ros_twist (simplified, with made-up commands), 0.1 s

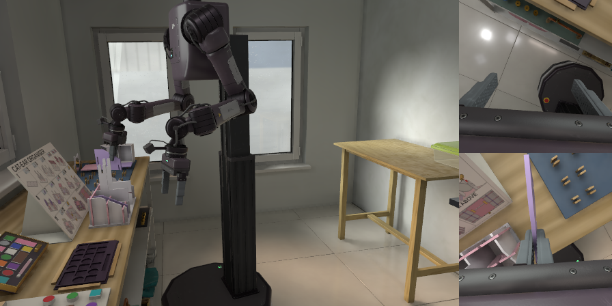R 400 -190 915, 20 -16 -97, -61 -80 1, 4. L 245 370 903, 17 3 -99, 17 -99 0, 110. Base. Camera 407 1342 1251, -33 -92 -22, -94 35 -3

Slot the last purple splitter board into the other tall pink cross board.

right_twist: {linear: {x: -0.049, y: 0.223, z: -0.002}, angular: {x: -0.03, y: 0.01, z: 0.85}}
right_gripper: {position: 0.000}
left_twist: {linear: {x: 0.000, y: 0.000, z: 0.000}, angular: {x: 0.00, y: 0.00, z: 0.00}}
left_gripper: {position: 0.110}
cmd_vel: {linear: {x: 0.000, y: 0.000}, angular: {z: 0.00}}
